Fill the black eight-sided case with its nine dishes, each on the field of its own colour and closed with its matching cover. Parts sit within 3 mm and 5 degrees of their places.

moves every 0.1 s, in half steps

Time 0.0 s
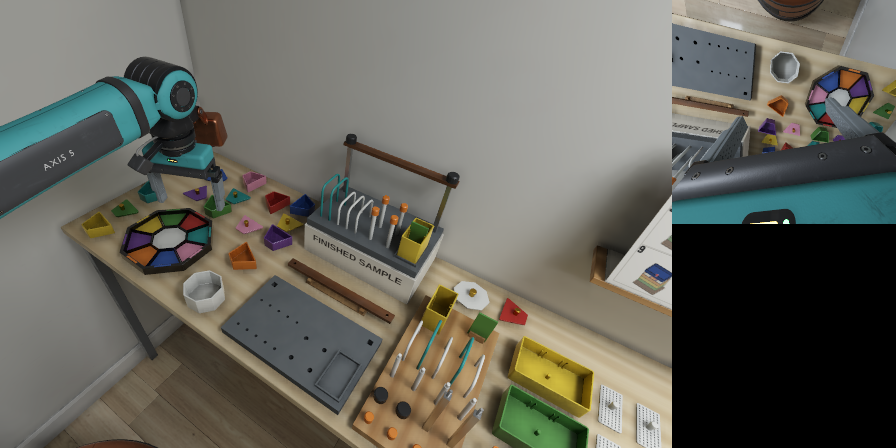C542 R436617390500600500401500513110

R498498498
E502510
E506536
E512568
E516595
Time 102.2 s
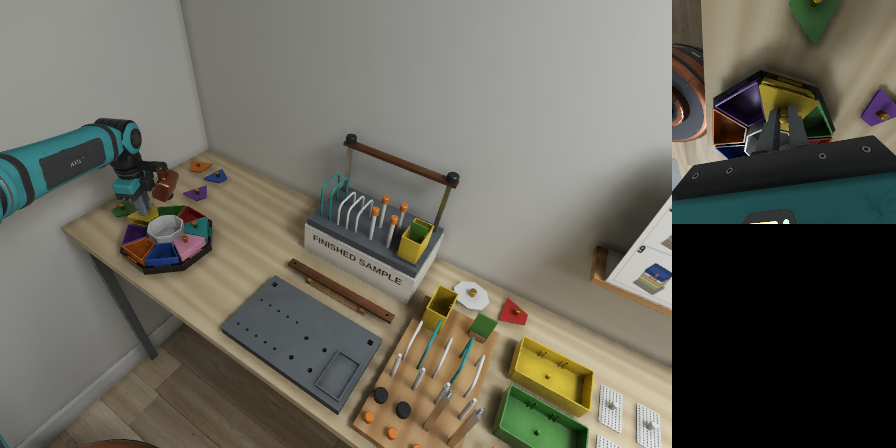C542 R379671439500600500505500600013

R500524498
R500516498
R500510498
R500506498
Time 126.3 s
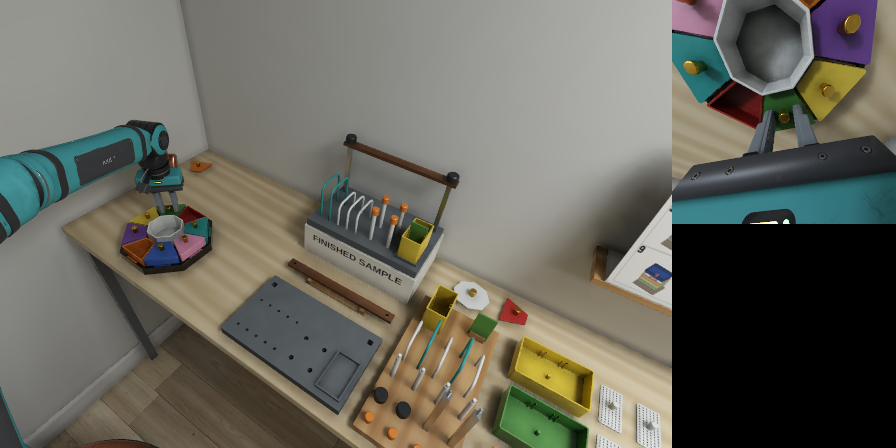C542 R392675448501600500402501479026

R500492502502502500500
R498486508
R498478530505508503500
R497470563511514504500
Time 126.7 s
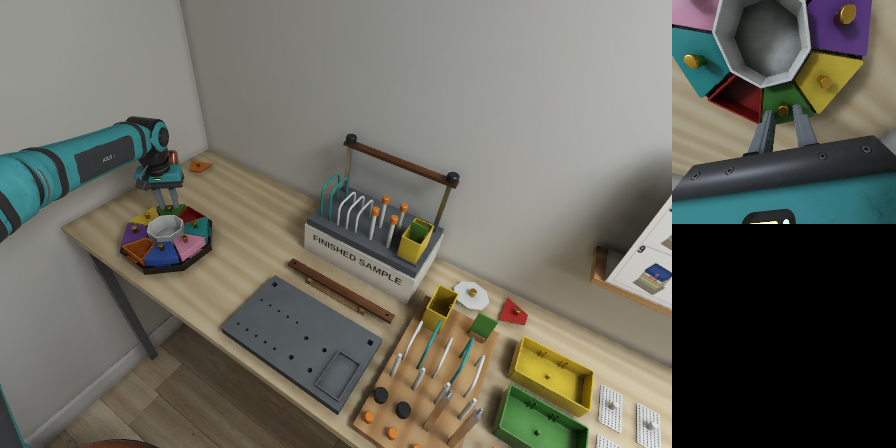C542 R392673451500600502402500482026

R498470597518522503500
R495478625522528502500
R495488641524532501503
R495496648526534500500
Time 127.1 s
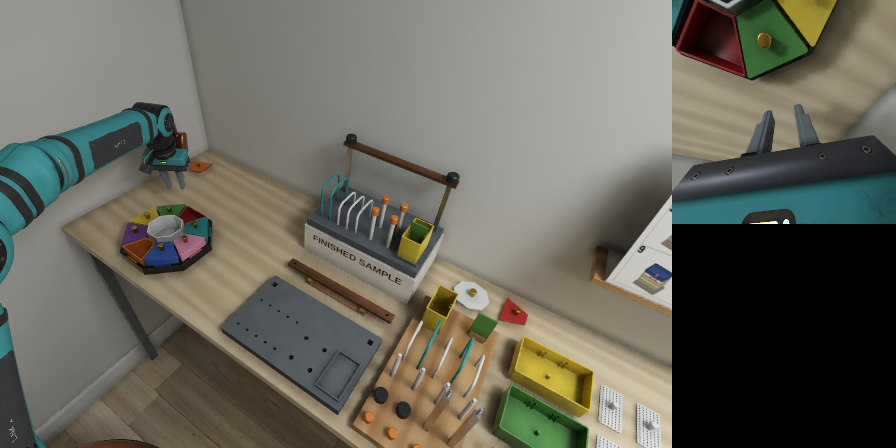C542 R391670472500599514400500498029

R496498650528534499500
R497496650528534498500
R497496648528534496505
R498496649528534495500
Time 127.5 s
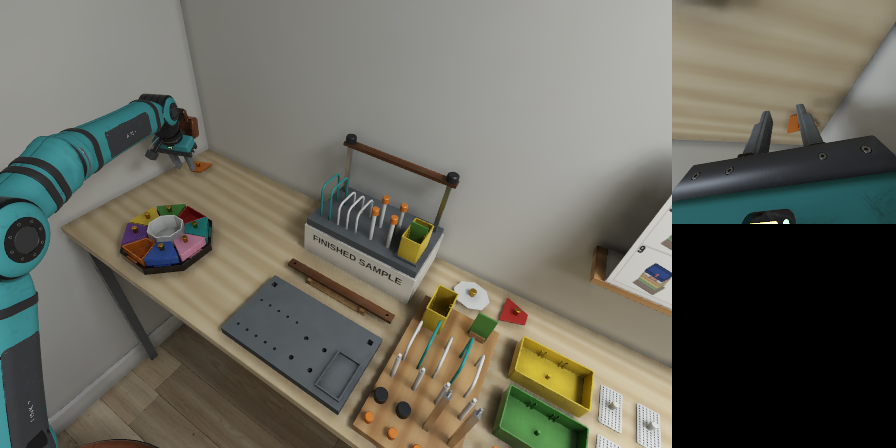C542 R390669498505596528402500519034

R497500642527532494500
R499508629525530493500
R500518601521524494500
R500524567515516495500
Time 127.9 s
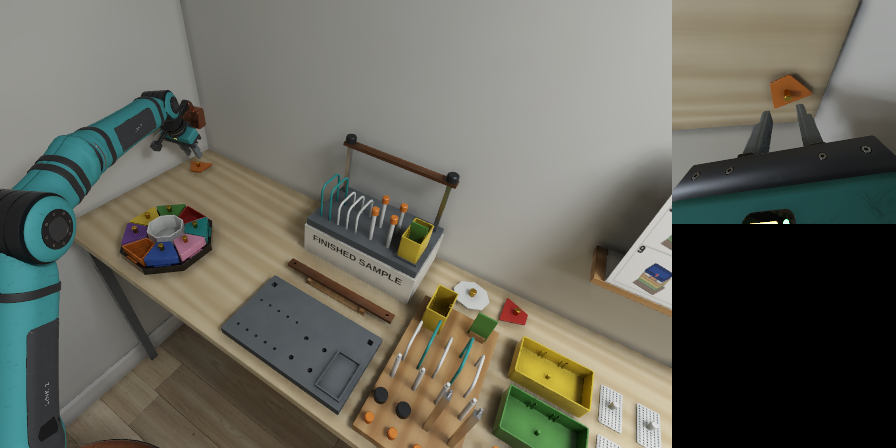C542 R390672519514591539406500535034

R500520536508508497503
hold
hold
R502498499502500499500
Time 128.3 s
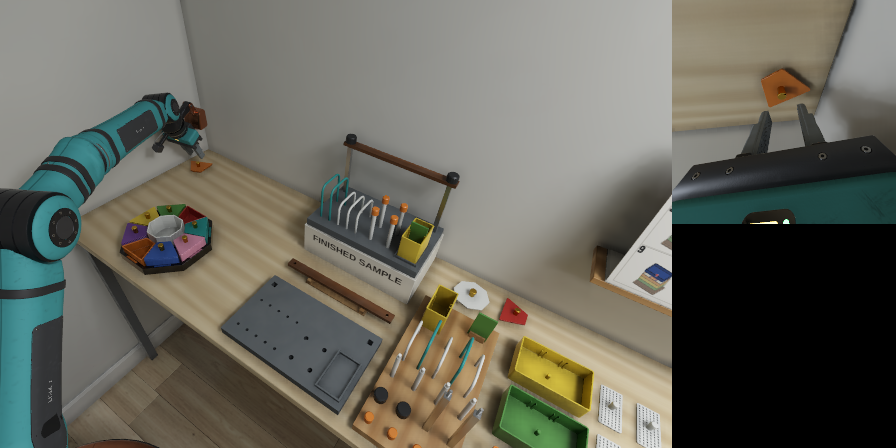C542 R390674522516590540407500537037

hold
hold
hold
hold
R499508498
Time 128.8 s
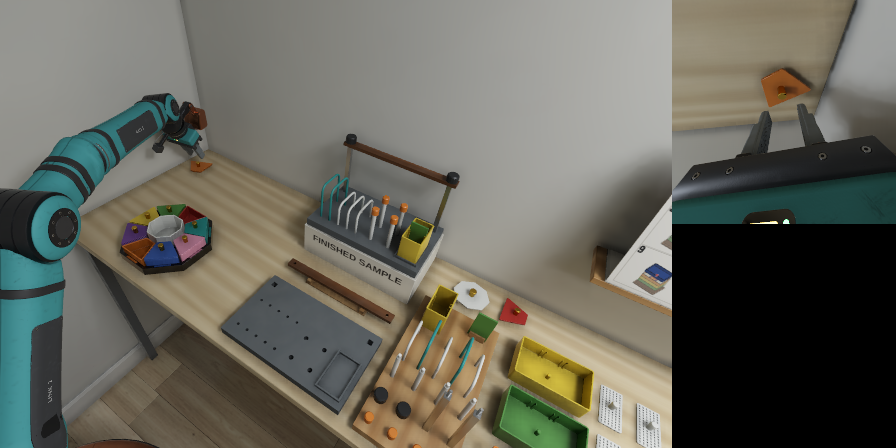C542 R390674522516590541407500537037

R499522498
R499534498
R499540498
R499534498
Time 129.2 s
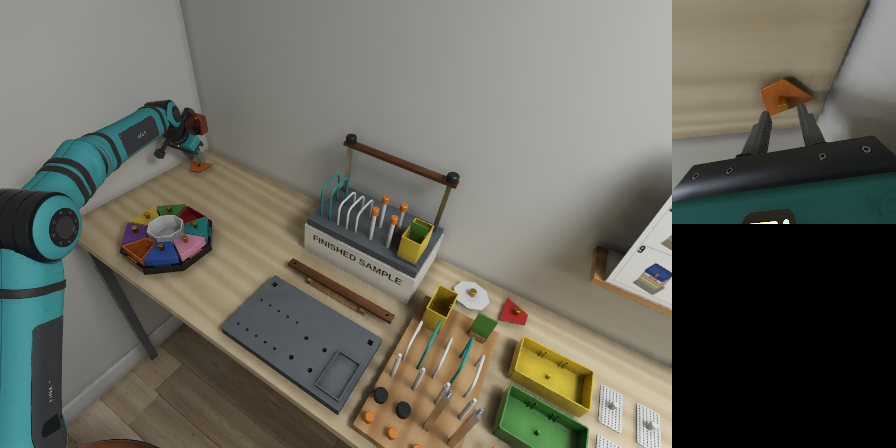C542 R390680522516590541407500537037

R499526498
R501518497
hold
hold
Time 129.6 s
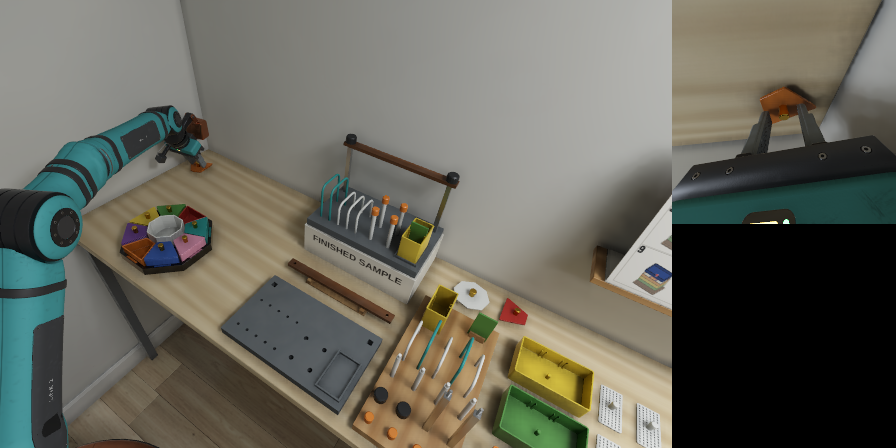C542 R390684522516590541407500537037

hold
R500498500500500500463
hold
hold
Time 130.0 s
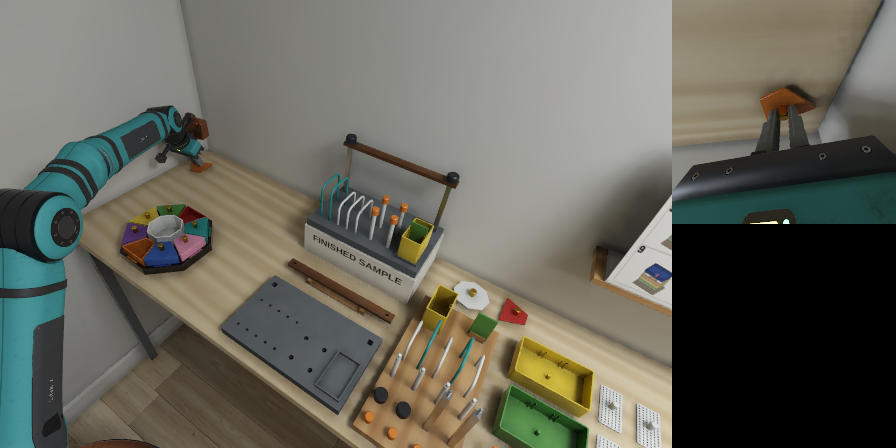C542 R390684522516590541407500537013

hold
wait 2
R501486491500494500500
R498470479500486500500
R496438452500466500500
